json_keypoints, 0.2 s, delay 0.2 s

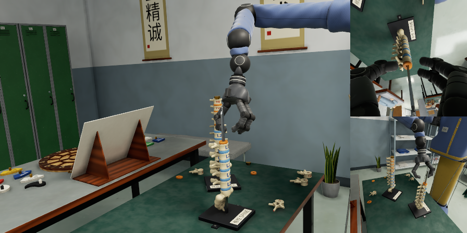R 575 120 318, 9 41 -91, -86 49 14, 45, tips 0 -35 159, 15 33 161, -15 32 160. Base. Camera 304 1236 596, 39 -90 -18, -92 -38 -7
{"arm": {"points": [564.4, 71.1, 426.9, 603.0, 103.7, 313.3, 547.0, 135.8, 322.1], "thumb": [0.0, -34.9, 158.9], "index": [15.2, 33.2, 160.7], "middle": [-15.2, 32.3, 160.2]}, "base": [0.0, 0.0, 0.000]}

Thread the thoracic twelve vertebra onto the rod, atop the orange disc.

{"arm": {"points": [526.2, -16.0, 400.1, 550.6, 26.6, 285.9, 488.9, 44.0, 297.8], "thumb": [0.0, -35.3, 159.1], "index": [15.2, 33.4, 160.6], "middle": [-15.2, 32.7, 160.3]}}
